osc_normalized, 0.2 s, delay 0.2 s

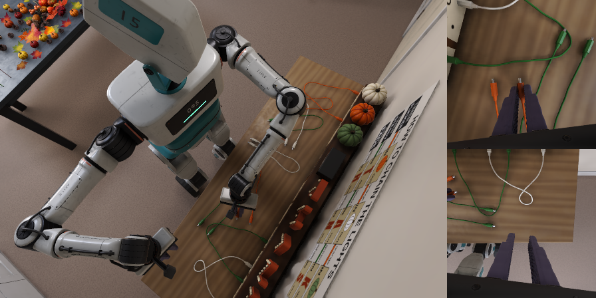R 368 -371 232, 6 0 -100, 0 -100 0, 26. L 430 -123 40, 13 -23 -96, -86 -51 0, 12. Base. Camera 525 -169 1123, -28 18 -94, 72 69 -9

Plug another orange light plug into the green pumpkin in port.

[0.000, 0.000, 0.000, 0.000, 0.000, 0.000, 0.60, -0.044, 0.145, 0.330, -0.003, 0.000, 0.083, 1.00, 0.000, 0.000, 0.000]
